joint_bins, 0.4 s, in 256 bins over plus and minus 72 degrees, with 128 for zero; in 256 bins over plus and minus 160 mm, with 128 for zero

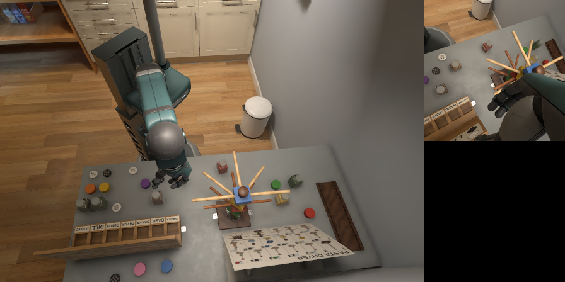R joints 33 41 31 107 -100, 518 -345 495, -24 -55 -80, 32 73 -60, 40, tips 15 20 124, 22 74 125, 4 74 126. Torso joints 696. Base. Camera 747 -450 1115, -30 42 -86, 78 62 3

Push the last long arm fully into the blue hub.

done
